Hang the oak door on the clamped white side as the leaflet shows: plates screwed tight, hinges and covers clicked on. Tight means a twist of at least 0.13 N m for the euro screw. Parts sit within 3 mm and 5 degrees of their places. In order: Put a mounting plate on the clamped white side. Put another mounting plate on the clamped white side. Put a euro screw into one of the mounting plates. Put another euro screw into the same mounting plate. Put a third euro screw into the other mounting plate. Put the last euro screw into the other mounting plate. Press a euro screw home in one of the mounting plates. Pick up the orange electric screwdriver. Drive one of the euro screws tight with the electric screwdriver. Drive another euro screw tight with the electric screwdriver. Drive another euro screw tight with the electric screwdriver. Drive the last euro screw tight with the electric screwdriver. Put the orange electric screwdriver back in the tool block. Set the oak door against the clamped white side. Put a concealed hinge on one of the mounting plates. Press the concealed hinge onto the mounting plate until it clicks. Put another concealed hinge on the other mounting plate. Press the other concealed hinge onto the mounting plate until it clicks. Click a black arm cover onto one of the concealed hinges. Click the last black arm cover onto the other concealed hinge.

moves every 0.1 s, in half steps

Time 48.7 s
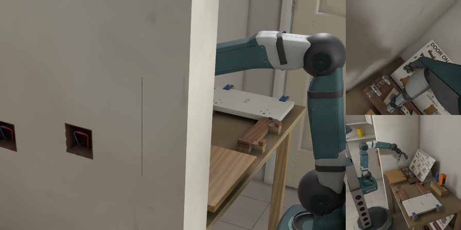C524 R470667574500600499405500530096t515488623i521606624m504606625e582596544

hold
R500494500
R500480500e500482500
R500464500e500464500
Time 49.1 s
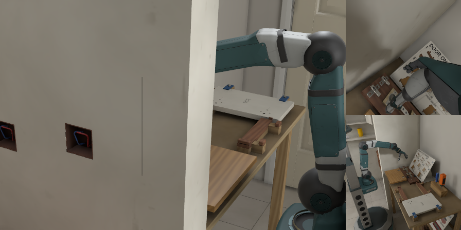C524 R470663574500600499405500530096t515488623i521606624m504606625e582595544

R500456500e500454500
R500462500e498456501
R500474500e498468501
hold
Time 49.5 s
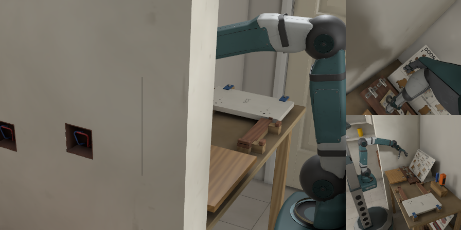C524 R470657574500600499405500530096t515488623i521606624m504606625e582587544

hold
hold
hold
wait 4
Re498492501
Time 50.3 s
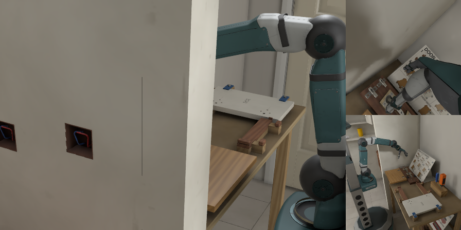C524 R470657574500600499405500530096t515488623i521606624m504606625e582586544

hold
R500502500e496486501
Re496486501
Re496482501
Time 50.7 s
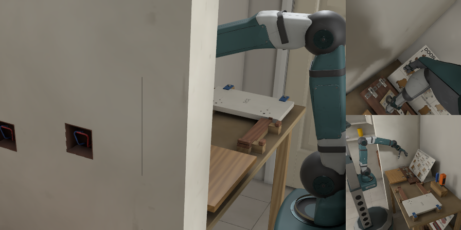C524 R470657574500600499405500530096t515488623i521606624m504606625e581584544

Re496482501
Re494478502
Re494476502
Re492476502
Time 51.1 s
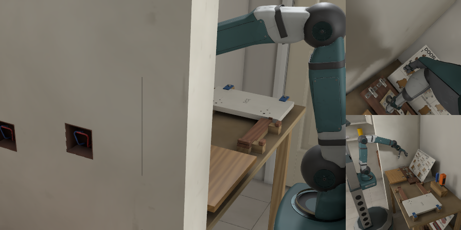C524 R470657574500600499405500530096t515488623i521606624m504606625e580579545

Re492474502
Re490472503
Re489470504
Re489468504
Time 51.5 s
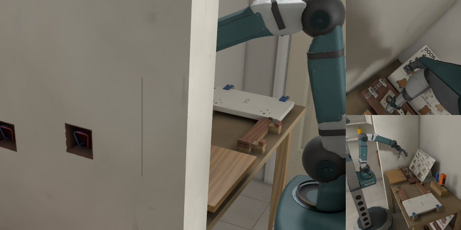C524 R470657574500600499405500530096t515488623i521606624m504606625e578574545

Re487466504
Re485466505
Re483464506
Re483464506
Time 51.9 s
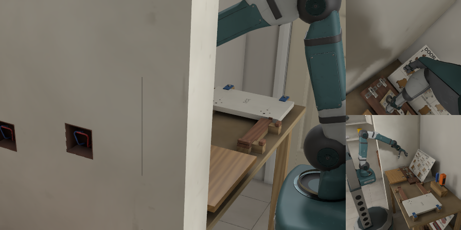C524 R470657574500600499405500530096t515488623i521606624m504606625e575566546

Re481464506
Re481464506
Re479464507
Re479464507
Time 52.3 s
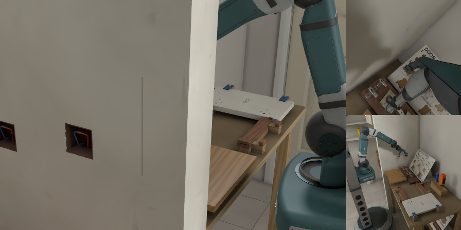C524 R470657574500600499405500530096t515488623i521606624m504606625e571558548

R500502500e477464507
Re475464508
Re475464508
Re475466508
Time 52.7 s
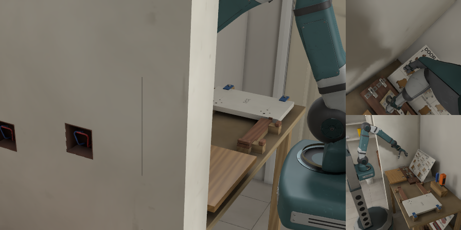C524 R470657574500600499405500530096t515488623i521606624m504606625e566551549

Re475468508
Re475468508
Re473468509
Re471468509
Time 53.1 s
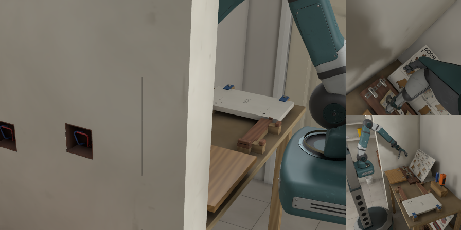C524 R470657574500600499405500530096t515488623i521606624m504606625e560544551

Re471470509
Re471472509
Re471472509
Re471474509
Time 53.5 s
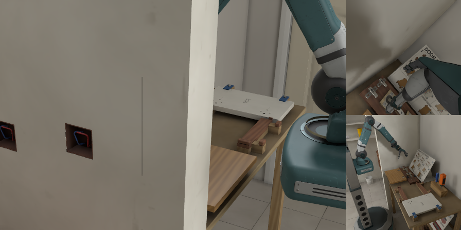C524 R470657574500600499405500530096t515488623i521606624m504606625e554538553

Re471474509
Re471476509
Re471476509
Re471478509
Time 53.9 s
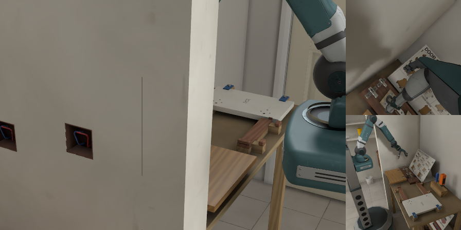C524 R470657574500600499405500530096t515488623i521606624m504606625e548533555

Re471478509
Re471480509
Re471480509
Re471482509
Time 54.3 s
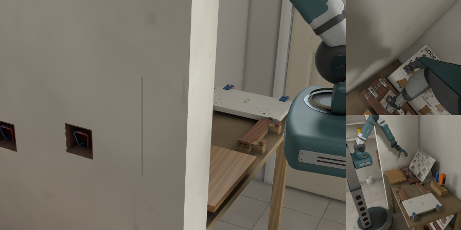C524 R470657574500600499405500530096t515488623i521606624m504606625e542528557

R501498502e471482509
Re471482509
Re471484509
Re471486509
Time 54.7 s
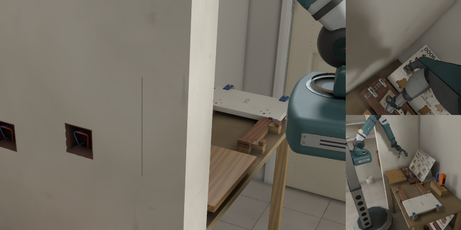C524 R470657575500600499405500530096t515488623i521606624m504606625e536525559

Re475488508
Re481490506
Re483492506
Re485492505
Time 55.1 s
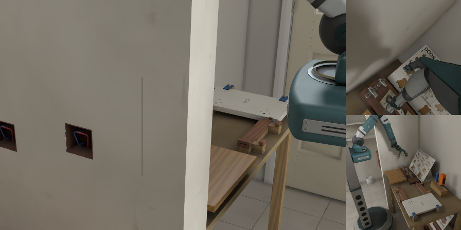C524 R470657575500600499405500530096t515488623i521606624m504606625e531523560

Re487492504
Re489494504
Re489494504
Re490494503
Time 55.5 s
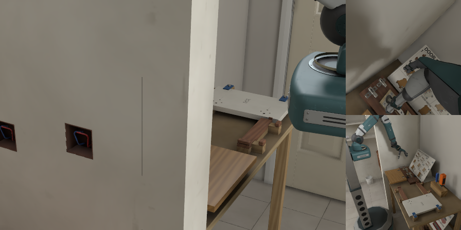C524 R470657575500600499405500530096t515488623i521606624m504606625e528522561

R500498500e492496502
Re494496502
hold
R500498500e496496501
